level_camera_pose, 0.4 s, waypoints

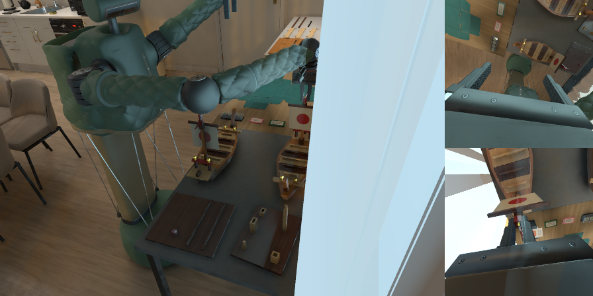R 304 609 1168, 3 100 6, -93 0 37, 14. L 13 284 1347, 0 100 0, -26 0 -96, 110. Camera 907, -5 58 81, 100 8 0
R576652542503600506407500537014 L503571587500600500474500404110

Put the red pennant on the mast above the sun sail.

R576654542503600506407500537000 L503571587500600500472500404110
